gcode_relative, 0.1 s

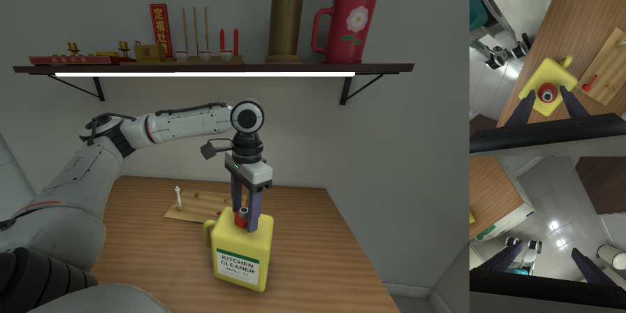R 386 -269 1152, 0 0 -100, 0 -100 0, 128. L 388 303 1003, -1 0 -100, 25 97 0, 66. Base. Head 47 25. Camera 133 67 1331, 62 66 -42, 73 -69 0

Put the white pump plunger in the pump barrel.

T2 G91 G1 X0.2 Y0.1 Z0.4 A0.0 B0.0 C-0.2 S65.8
